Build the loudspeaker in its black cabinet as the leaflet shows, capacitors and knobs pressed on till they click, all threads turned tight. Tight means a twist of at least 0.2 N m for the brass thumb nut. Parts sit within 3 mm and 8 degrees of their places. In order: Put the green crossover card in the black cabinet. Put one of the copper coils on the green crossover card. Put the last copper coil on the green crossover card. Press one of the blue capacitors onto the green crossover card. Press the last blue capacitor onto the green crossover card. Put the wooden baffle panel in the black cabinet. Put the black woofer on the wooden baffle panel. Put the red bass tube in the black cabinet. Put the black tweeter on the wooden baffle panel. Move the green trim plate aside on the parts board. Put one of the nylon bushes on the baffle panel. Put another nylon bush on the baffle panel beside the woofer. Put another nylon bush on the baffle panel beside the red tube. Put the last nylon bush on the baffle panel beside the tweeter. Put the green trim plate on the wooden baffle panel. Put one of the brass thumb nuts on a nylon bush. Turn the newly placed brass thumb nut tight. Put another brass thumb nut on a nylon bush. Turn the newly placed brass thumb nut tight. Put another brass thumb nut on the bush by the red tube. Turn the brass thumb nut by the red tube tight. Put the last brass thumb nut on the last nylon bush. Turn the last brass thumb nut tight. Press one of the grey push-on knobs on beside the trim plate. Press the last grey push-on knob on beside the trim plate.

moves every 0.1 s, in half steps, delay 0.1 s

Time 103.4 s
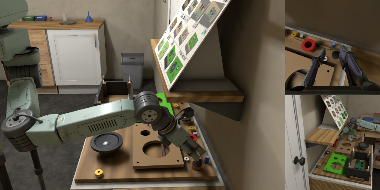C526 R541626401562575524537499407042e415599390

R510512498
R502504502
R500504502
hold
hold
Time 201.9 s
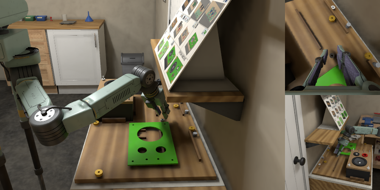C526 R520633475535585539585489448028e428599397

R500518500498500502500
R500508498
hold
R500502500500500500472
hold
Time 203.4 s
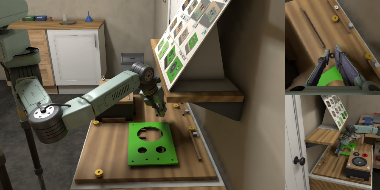C526 R516628476533586538588487453016e427596396

R430422501494470500500
R420426501496468502500
R416434501498466504500
R410444500498464506500
R404456500498464508500
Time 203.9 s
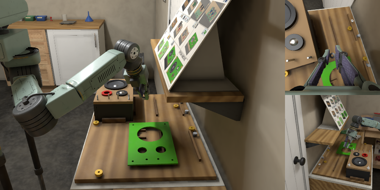C526 R496608476523588542597485479016e421587392

R396470502498464506500
R394484504500464506500
R392494506502466506500
R394500504504466504500
R394502504504466502500
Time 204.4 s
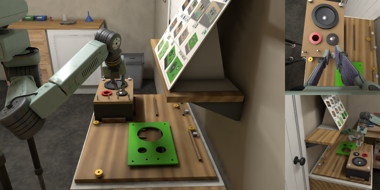C526 R470601476506589546599489509016e413588388

R402504504504470504500
R428514503504476504500
R456520502504484504500
R482516501
R494506500
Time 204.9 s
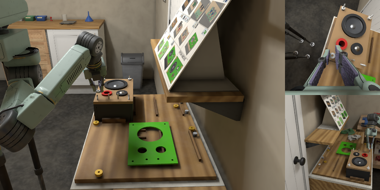C526 R448604477493587549594489532016e405598386

hold
R500500500
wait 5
R500502498
R500506498498500502500
R500508498
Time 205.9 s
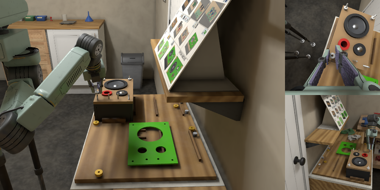C526 R448604477493587549594490532016e405598386

R502506500
R500504500
R500506500
R500506500
R500506500
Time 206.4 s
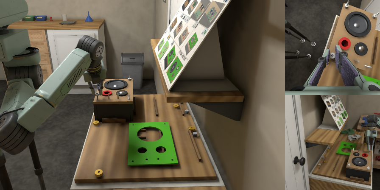C526 R448606477492587548594491532016e405599386

hold
hold
hold
R500508500
R500518500
R500524500
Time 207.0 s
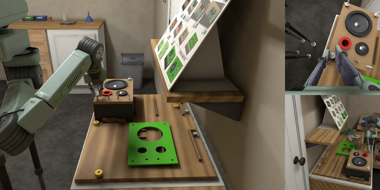C526 R448608477492587549594491532016e405600386

R500522500
R500514500
R500506498500500500510
R500502498500500500509
hold
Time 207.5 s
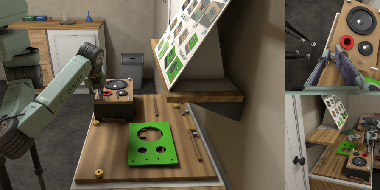C526 R448612477492587549594491532020e403603386

hold
R502498502
R508478506498504498500
R518458511496510496500
R539458520492518494500
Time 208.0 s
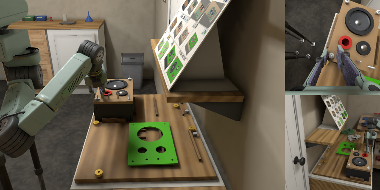C526 R449609477494587548595490530025e404602386

R557472528492526496497
R571484533492532496500
R577494533494536496500
R581502535496538494500
R583508535496540492500
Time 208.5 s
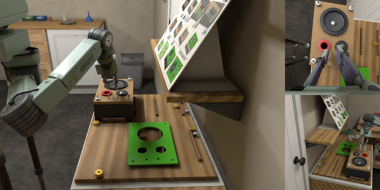C526 R466603485508591541599489505022e416586390

R581512535498540488500
R579514535499538486500
R579518535499538486500
R580522537501538486500
R578524537503538484500
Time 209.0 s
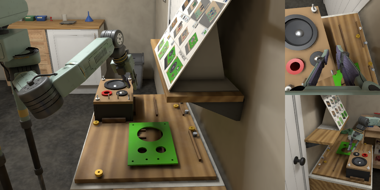C526 R487607495530590532594479472022e426575397

R575524535505536482500
R575526535507536482500
R573528535507536482500
R577528535509536482500
R577526533511534484500
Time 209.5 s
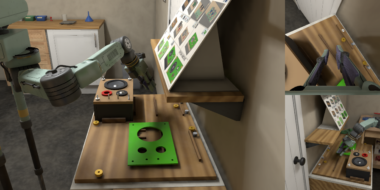C526 R507613504551583523576469443022e438571406

R579528533515534485500
R579528533518534487500
R585532533518536489500
R587536533520536493500
R587542529520534497500
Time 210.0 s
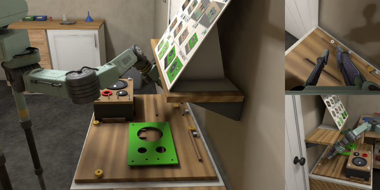C526 R529621513566574516551472418022e451577419

R587548529520532499500
R569548521516526501500
R549544514510518506500
R526530507504510504500
R508516502
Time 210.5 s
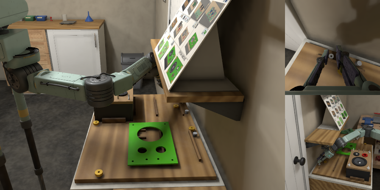C526 R547631519567574510531485406022e460587433

R500508500
hold
hold
hold
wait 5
R500506498498500510500
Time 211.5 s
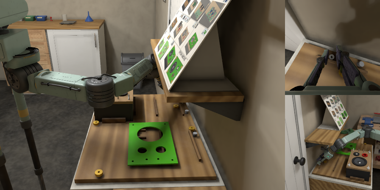C526 R547633519567573510530485406022e461588435

R502512498497500522500
R504512500497500526500
R502512502497500524500
R502514500499500520500
R502514500499500514500
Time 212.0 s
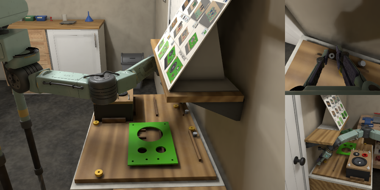C526 R548635519554584508532488406022e463587439

R502510500
R498504502500500502500
hold
R498502500500500500478
hold
hold
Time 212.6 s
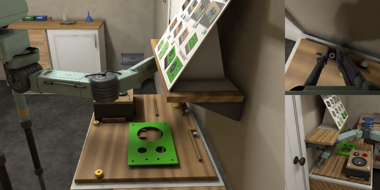C526 R548637519549587508533490406022e464587442

hold
hold
hold
hold
R496498504502502496500
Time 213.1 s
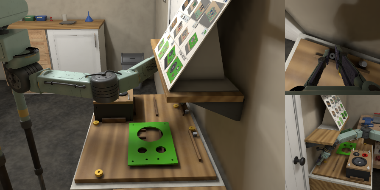C526 R548637518549587507533489406016e464587441

R494492504502502492500
R494490502502500488500
R496494500501500486500
R490492498501502486500
R488490496502502488500
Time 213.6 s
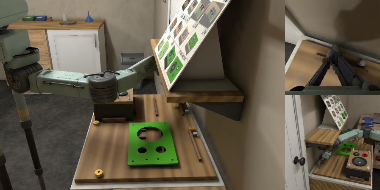C526 R548635519556582508532487406000e463587439

hold
hold
hold
hold
hold
hold
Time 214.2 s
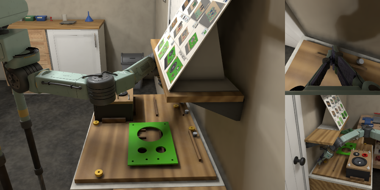C526 R546634518561579508530486406000e462586436

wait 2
R502490500502500494500
R504480502502498490500
R506486504504498488500
R508500504504500490523
R506508502502500494500
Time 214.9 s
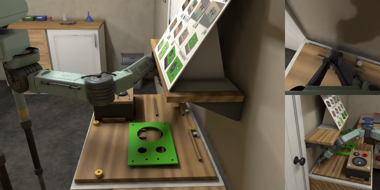C526 R547631519566575510530486406000e461586435

R502506502
R498504500
R500504500
hold
hold
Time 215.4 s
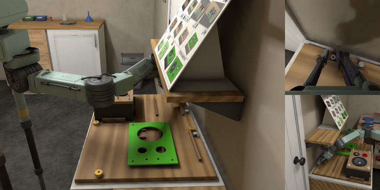C526 R548632519567573510530486406023e461588435

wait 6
R502506494498500510500
R502512490497500520500
R504514492497500526500
R504514498497500524500
R504516500497500520500
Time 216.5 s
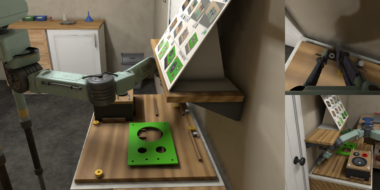C526 R548635517556582509532488406023e463587439

R502514502499500514500
R500508500
R500504500500500502500
hold
R500500500500500500477
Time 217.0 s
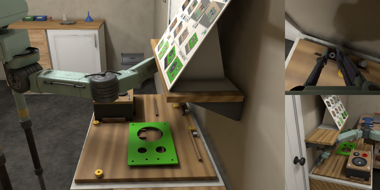C526 R548637517549587508533490406023e464587441

hold
hold
hold
hold
hold
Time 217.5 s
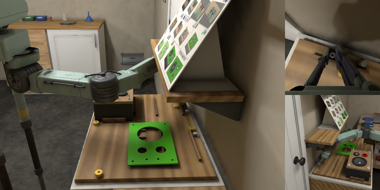C526 R548637517549587508533490406017e464587441

R500498500500500498500
R498490500500500490500
R494482498501502482500
R478476493501504474500
R459472486501506470500
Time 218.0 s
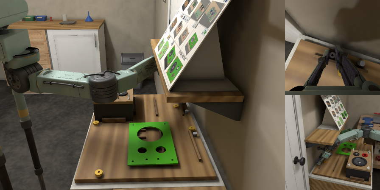C526 R548635518555583508531488406017e463586439

R439462478503510478500
R425452469504514492500
R416450461502516500500
R416456457500516506500
R416464455500518508500
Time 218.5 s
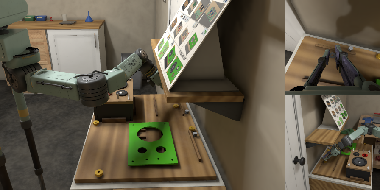C526 R531625511568573503520486403017e456582425

R414470451502520510500
R414472449502520510500
R416470445502520512500
R422468445500520512500
R424464443501520514500
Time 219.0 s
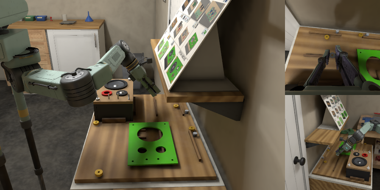C526 R509616498563578495505489401017e447576414

R426460443501520514500e461466468
R428458443503520514500e447440468
R432458445503520514500e443438470
R440464450501518514500e455462476
R459482466498514512500e475486485
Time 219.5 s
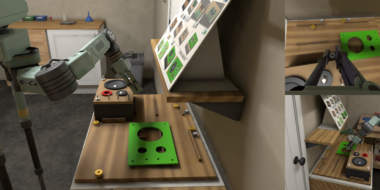C526 R489606483553584486488491401017e434565405

R475502479498510510500
R488506490
hold
R500500500
hold
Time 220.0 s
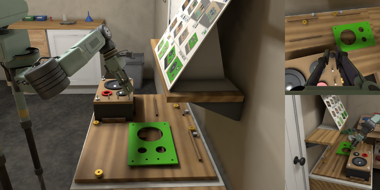C526 R483604478546587482481490402017e431563403

hold
hold
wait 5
R498504500
R496506502502500498500
R498508502
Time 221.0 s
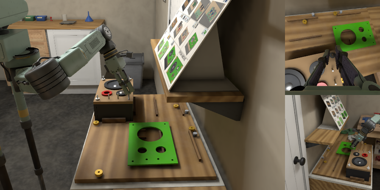C526 R483605478546587482481490402017e431564403

R500506500
R500506500
R500504500
R500504500
R500506500
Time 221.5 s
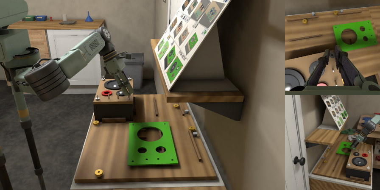C526 R483606478547587483481491402017e431565402

hold
hold
hold
R500508500
R500518500
R500524500
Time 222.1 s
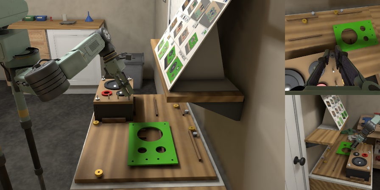C526 R483607478547587483481491402017e431565402

R500522500
R500514500
R500508500500500502510
R500502500500500500508
R500502500500500500500
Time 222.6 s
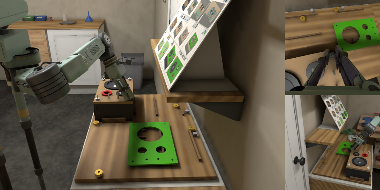C526 R483612478547587482481490402018e431567402

hold
R500498496
R504484488500498504500
R509470472502498508500
R516474439505496514500e449494468
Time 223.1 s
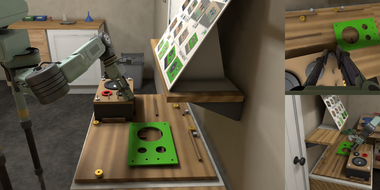C526 R483611477546587483482490402025e430567401

R518490409505494518540e424496455
R518502395505494518540
R518506393503492520540
R518510393503492520539
R516514395505492518500
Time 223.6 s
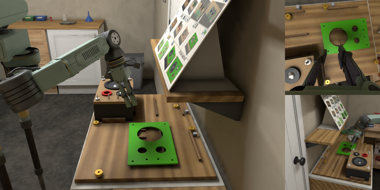C526 R487608455533594488488492401038e414569391

R516520393505492518500
R518524395505492520500
R520534401505492520500
R522542405505492520500
R523550411505492520500
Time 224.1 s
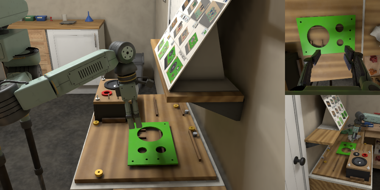C526 R492614427516599495497496400069e406576387

R525556419503494518500
R522556437503494514500
R515548463502496510500
R507530484
R504514494
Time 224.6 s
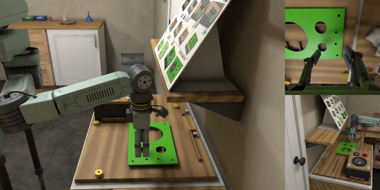C526 R497628408500600501503501400069e411583388

R502504500
R500502502
hold
hold
hold
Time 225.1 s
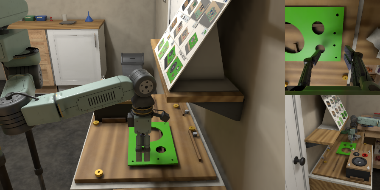C526 R498630408500600500503500400069e411583388

R500500500
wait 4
R500518498500500498500
R500534498500498496500
R500534498e494528496
R500524500e496518498
Re500506500
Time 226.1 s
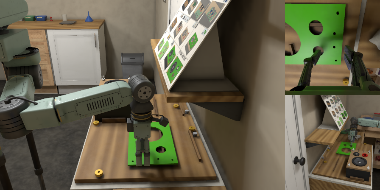C526 R498635408502600500504500400069e409587387

hold
hold
R500500500500500500460
R500502500500500500460
R500502500500500500460
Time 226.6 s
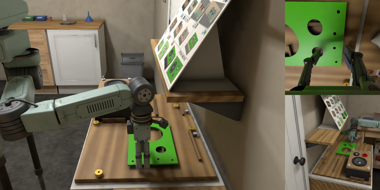C526 R498636408502600500504500400069e409588387

R500500500500500500460
R500500500500500500460
R500500500500500500490
R500496500500500500490
R496474502502502500490
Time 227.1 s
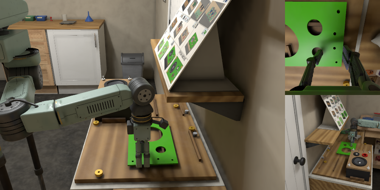C526 R498636408502600500504500400059e409588387

R490446506504502500500
R480420513508502500500e488452498
R473410521510504500500e478434499
R463406535510504502500e472436499
R458416548510504502500e470434503
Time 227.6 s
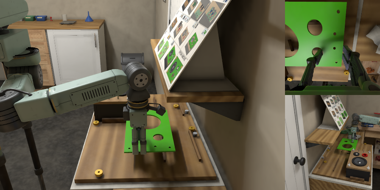C526 R494622410502600504502504400059e407578387

R457434566e472438505
R453450582500500500500
R454464594496498500500
R454472600496498502500
R456480600496498502500
